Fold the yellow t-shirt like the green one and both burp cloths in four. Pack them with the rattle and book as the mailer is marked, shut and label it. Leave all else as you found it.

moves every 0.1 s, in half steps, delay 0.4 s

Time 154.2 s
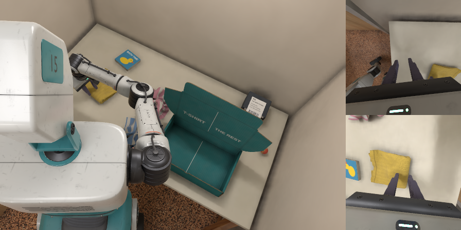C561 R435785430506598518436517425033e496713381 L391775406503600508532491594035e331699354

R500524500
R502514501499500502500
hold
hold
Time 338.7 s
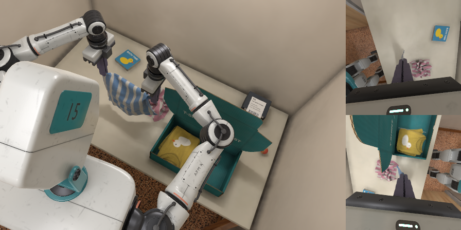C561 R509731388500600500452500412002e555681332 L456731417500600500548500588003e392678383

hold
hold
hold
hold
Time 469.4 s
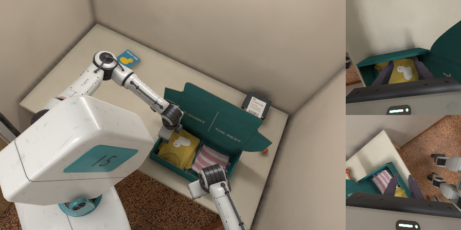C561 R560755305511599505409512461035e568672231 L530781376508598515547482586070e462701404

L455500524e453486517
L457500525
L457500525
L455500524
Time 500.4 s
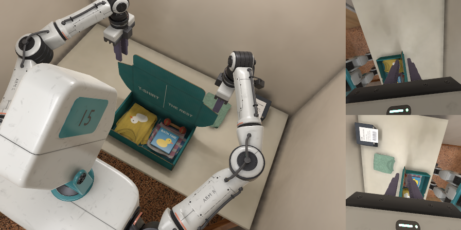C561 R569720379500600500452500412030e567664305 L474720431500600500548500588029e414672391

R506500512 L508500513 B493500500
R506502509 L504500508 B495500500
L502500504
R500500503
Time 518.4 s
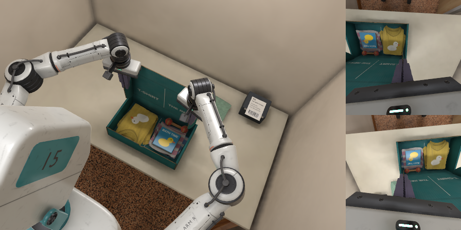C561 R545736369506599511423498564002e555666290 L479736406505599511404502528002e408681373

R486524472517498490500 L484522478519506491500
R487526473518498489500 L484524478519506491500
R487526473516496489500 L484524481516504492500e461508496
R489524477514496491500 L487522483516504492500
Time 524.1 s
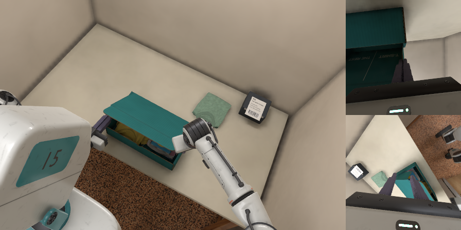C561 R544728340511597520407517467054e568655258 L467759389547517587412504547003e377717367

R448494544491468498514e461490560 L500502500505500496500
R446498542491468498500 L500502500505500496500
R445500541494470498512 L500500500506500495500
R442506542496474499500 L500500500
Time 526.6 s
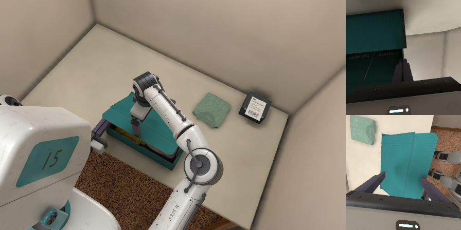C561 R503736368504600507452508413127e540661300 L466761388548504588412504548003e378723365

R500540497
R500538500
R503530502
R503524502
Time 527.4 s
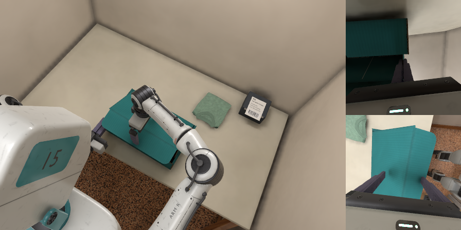C561 R501749366503600507452507412127e541665301 L466761388548504588412504548003e379722365

R502514501497500500500 L500502500
R503520502494500501500 L498506499
R504522505493500502500 L500508497
R505524504492500504500 L500510497
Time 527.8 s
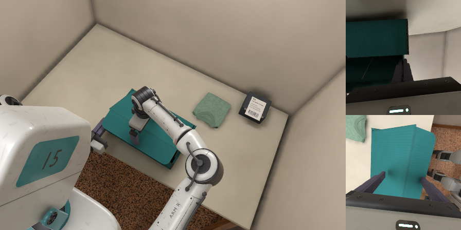C561 R501751366503600507452507412127e541667302 L466761388548504588412504548003e379723365

R506524505492500504500 L500512497
R506524505492500501500 L501512496
R507522508492500501500 L501510496
R505518506496500502500 L500508497
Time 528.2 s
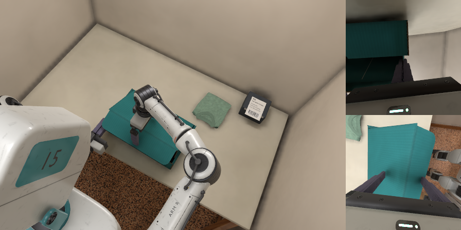C561 R501754366499600500452500412128e540671304 L466762388548503588412505548003e379724364

R505514506499500502500 L501504496
L501500496
hold
hold
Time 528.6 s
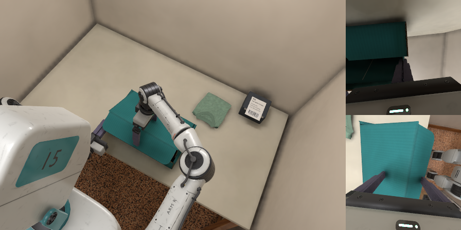C561 R502757366496600492453491412128e538675306 L466765388548503588412505547003e379725364

R504510501
hold
R503510502501502498496
R505510504502502497500
R506512505506502495492
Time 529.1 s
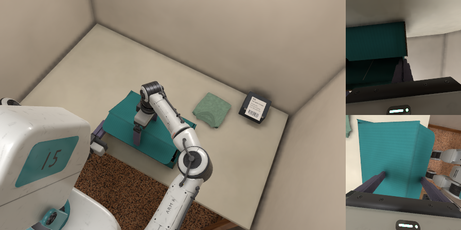C561 R502758367495599491453490412128e538676306 L466766388548504588412505547003e379725363

R505512506508502496500
R504510505508500496500
R503508502505500496500
hold
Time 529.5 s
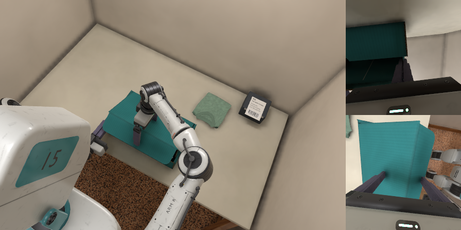C561 R502758367496600492453491412128e538676306 L466766388548504588412505548003e379725363

hold
R502508504
hold
hold
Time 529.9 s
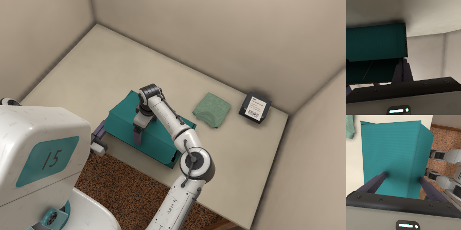C561 R502759367497600496453495412120e539675306 L466766387548503588412505548003e379725363

L501498498498500499510
hold
hold
hold
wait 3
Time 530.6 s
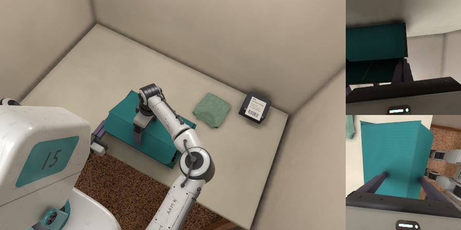C561 R502759368498600496453495412120e539675306 L466765387548503588412505548013e379725363

L494506495
L487510488
L479510477e478516486
L476506472e473518483
L468504479e466510482
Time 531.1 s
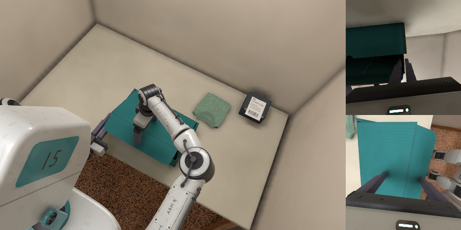C561 R502759368498600496452495412120e539676306 L466765387548503588412505548013e379725363

L460502493e453502483
R502502501 L452498507
L450496518
L469496515
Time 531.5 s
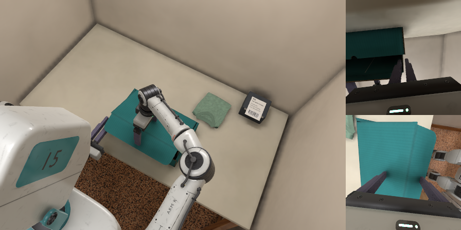C561 R502760368498600496452496412120e539675306 L461767382548504588412505548013e373728360

L491500506
hold
L500500500
L499500502499500502500
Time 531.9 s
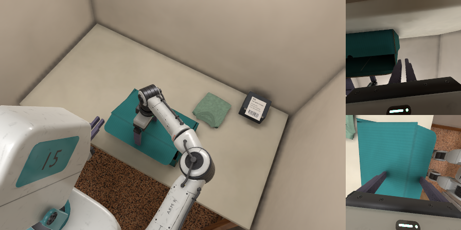C561 R502760368498600497452496412120e539676306 L451767384548504588412505548013e363725358

R502500501e497492500 L496500505494500505500
R502498501 L496500509488500509503
R500494503 L491502516479500515500
R502492504 L489502519473502520500
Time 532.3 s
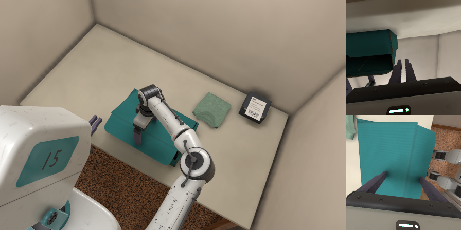C561 R503760368498600497452496412120e539676306 L451767384548504588412505548013e363725358

R502490504 L490500520470502520500e468442506
R500492503 L492500521470502520505e475442507
R500492503 L493500520470500520500
R500492503 L496500519470500520500
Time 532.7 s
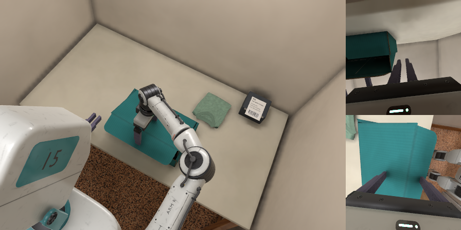C561 R503759368498600497452496412120e538674306 L449767387547519586412503547016e359720358

R500490503 L497498520469500519500
R502490501 L498498523467500518505
R502492501 L501498526467500518500
R502492504 L503496527467500518500
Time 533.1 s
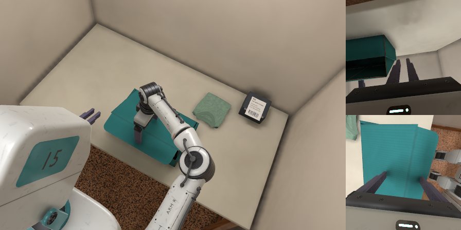C561 R503757369498600497452496412120e538673306 L447766392542548577412500548021e353705360

R502492504 L505496526467500518500e521460518
R502490504 L505496526467500518505e527462520
R502490504 L507496525467500518500e538464523
R500490503 L511496523468498516500
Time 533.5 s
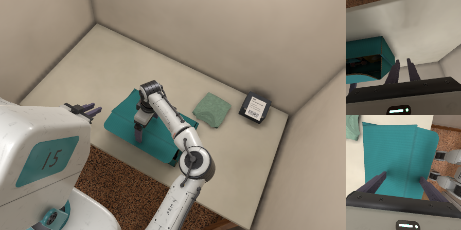C561 R503755369498600497452496412120e538673306 L448765398534570563412500548026e353696362

R502492501 L512496521468498516500
R502492504 L511496523467500518505
R502490504 L512496524467500518500
R502490504 L515494523469500519500
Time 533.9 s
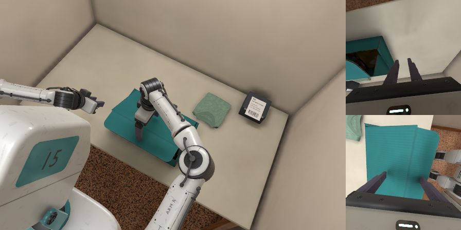C561 R504752370498600497452496412120e537672306 L450764404524587543412500548031e361688367

R502490504 L513494522470500517500
R502490504 L512494524471500516504
R500492503 L509496522475500514500
R500496503 L509498514483500510500
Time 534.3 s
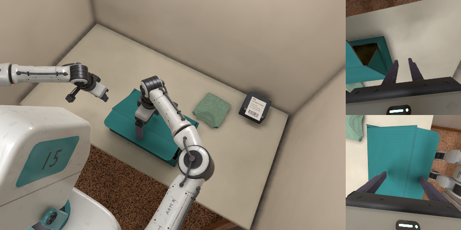C561 R504750371498600497452496412120e537671306 L452763409513597523412500548036e371686371

R502498501 L504498508492500504500
hold
hold
hold
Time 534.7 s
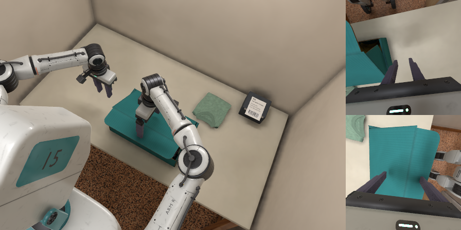C561 R505749371498600497452496412120e537671306 L455762413501600500413500548040e391686374

hold
R500500497 B501500500
R496500495 B502500500
R495500494 B504500500
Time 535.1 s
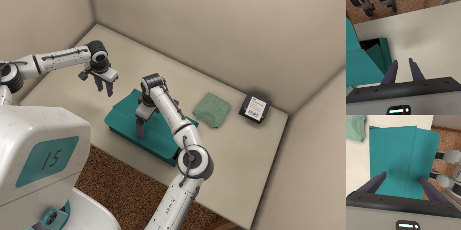C561 R505748371498600497452496412120e537671306 L455762414500600500412500548040e391686374

R494500491 B506500500
R494500488 B508500500
R492500484 B509500500
R490500480e506484492 B510500500
R488500479e506486492 B511500500
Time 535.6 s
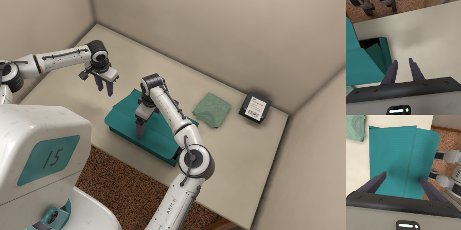C561 R504748371498600497452497412120e538670307 L456761415500600500412500548040e392686376

R488500476 B513500500
R486502475 B514500500
R486500475 B514500500
R486500475 B515500500
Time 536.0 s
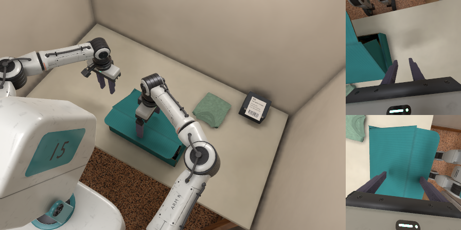C561 R504748371499600497452497412120e542668309 L458761419500600500412500548040e394686380

R486500472 B516500500
R486500472 B516500500
R486500472 B516500500
R484500471e503486492 B515500500
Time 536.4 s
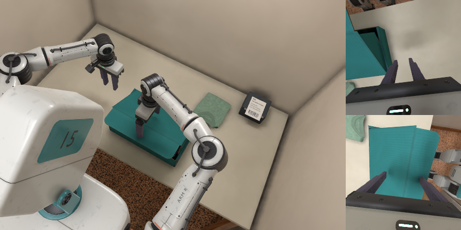C561 R504748371498600497452497412120e548666312 L461761424500600500412500548040e397686385

R484500471 B515500500
R486500472 B515500500
R486500475 B515500500
R487500478 B514500500
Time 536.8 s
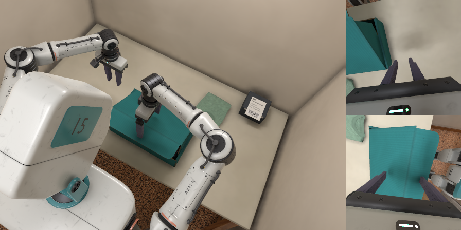C561 R504748371498600497452497412120e553664317 L464761430500600500412500548040e401686392

R488500479 B513500500
R488500479 B511500500
R490500480 B510500500
R490500483 B509500500
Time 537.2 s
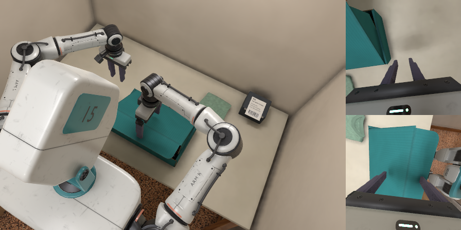C561 R504748371498600497452497412120e557663321 L467762436500600500412500548040e404686397

R492502487 B508500500
R494502491 B506500500
R496500492 B504500500
B502500500
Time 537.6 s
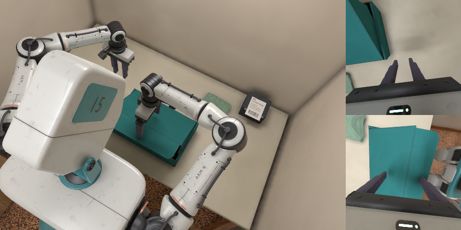C561 R504748371498600497452497412120e560662324 L470761441500600500412500548040e406686402

hold
hold
L514506498500500500511
L534516495500500500531
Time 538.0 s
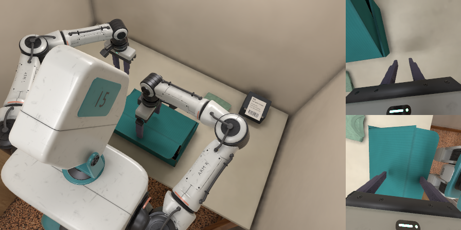C561 R504748371498600497452496412120e561662326 L471762443500600500412500548040e407686403

L551524488
L560528482500500500540
L563528475502500501538
L564528467502500501534
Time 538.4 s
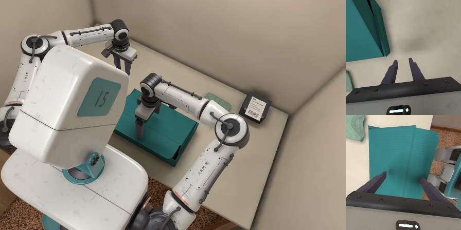C561 R504748371498600497452497412120e561661326 L474763442500600500412500548040e410687403

L563526465e549512491
L563526465501500498515e552510491
L562528466e554510488
L560528465498500499504
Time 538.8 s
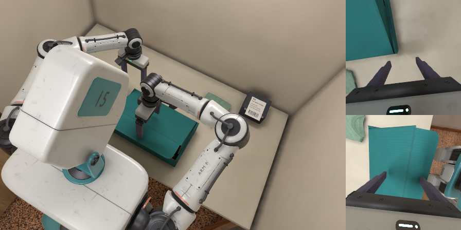C561 R504748371498600497452496412120e561661326 L488769437499600500412500548106e422691402

L556532462
L551536458500500500503
L540528465
L526520475
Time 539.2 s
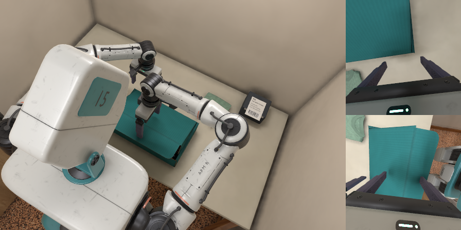C561 R504748371498600497452496412120e561661326 L502775429500600500412500548125e434694399

L512510487
hold
hold
hold
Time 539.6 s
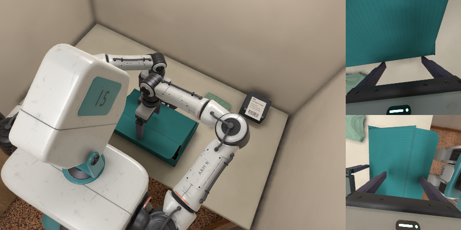C561 R504748371498600497452496412120e561661326 L510781422499600500412500548128e441697396

R500504500 L500500497
R500508500 L498500496
R498512499501500498500 L497500498
R500516500504500498500 L497500498
R500518500 L498500496
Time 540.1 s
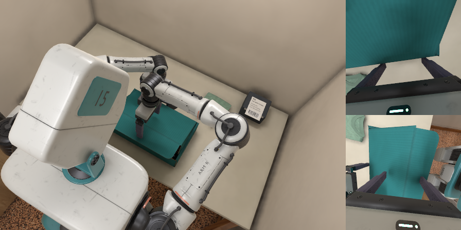C561 R504749371498600497452496412120e561661326 L511782420500600500412500548128e442698396

R502518501504500498500 L498500496
R502518501504500498500 L498502493500500500500
R502518501 L496502492
R500518503504500498500 L494500491
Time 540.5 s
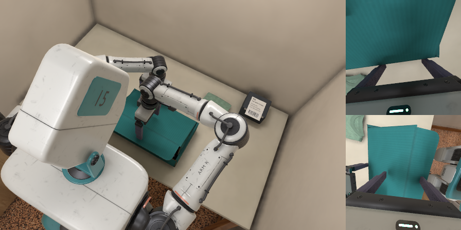C561 R504751370499600498452498412120e561662326 L511782420500600500412500548128e441698396

R502516504 L494500491
R502514504504500498500 L496500492
R504512505 L497502490
hold
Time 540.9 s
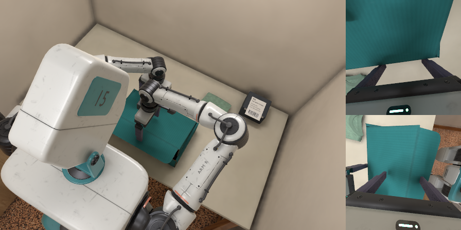C561 R504755371500600500452500412120e561664327 L510782419500600501412500547128e440698397

hold
hold
R495502494497500500508
R491502486495500504500
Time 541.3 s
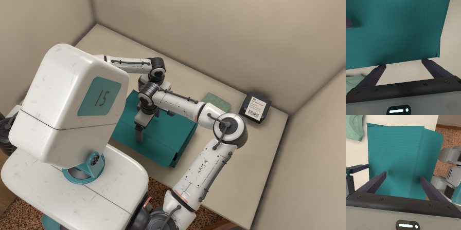C561 R505758371501600502452502412120e561665328 L510782418501600501412500547128e439698397

R486502475494500505500
R484504468493500502500
R482504467493500502500e497498500
R480504466495500504500e500496497
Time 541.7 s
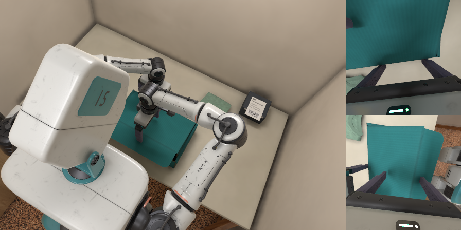C561 R504758370500600500452500412120e560665328 L510782418500600501412500547128e439698397

R486506472
R490506480
R492504487501500498500
R494504491505500496500
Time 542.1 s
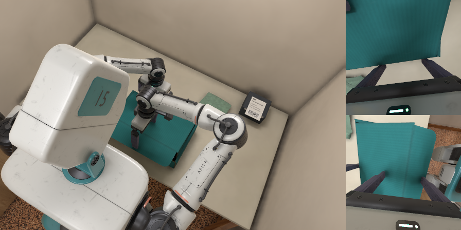C561 R500759363497600495452494412128e561665328 L510782417500600500412500548128e439698397

R496506495508500496500
R498506496507500498500
hold
R500502500500500500500
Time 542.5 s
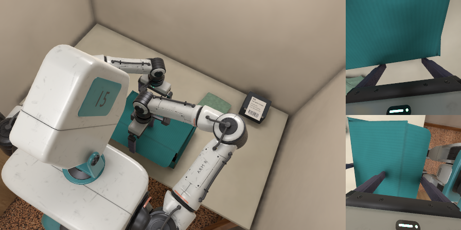C561 R498760360498600496452496412128e560665328 L510782417500600500412500548128e439698397

hold
hold
R502502504497500500500
R504502508
